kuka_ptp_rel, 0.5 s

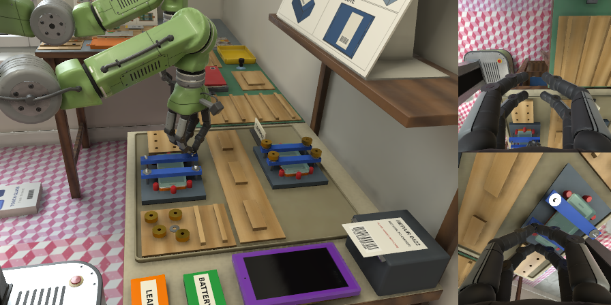R joints -15 -7 67 51 126 145 -79, 497 -69 72, -4 5 -100, -79 -61 0, 3, tips 18 -7 145, 18 11 145, -18 7 146, -18 -6 146. L joints 3 -15 83 47 117 152 -68, 500 217 121, 0 0 -100, 100 -4 0, 21, tips 19 19 147, 18 -18 146, -18 -18 146, -18 18 146. Torso joints 688. Base. Camera 409 -824 512, 21 83 -52, 98 -21 5

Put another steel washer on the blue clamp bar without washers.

R: PTP_REL {A1 -0.02, A2 0.27, A3 -1.90, A4 0.86, A5 1.25, A6 -1.62, A7 1.24}
R: GRIP(0.0)
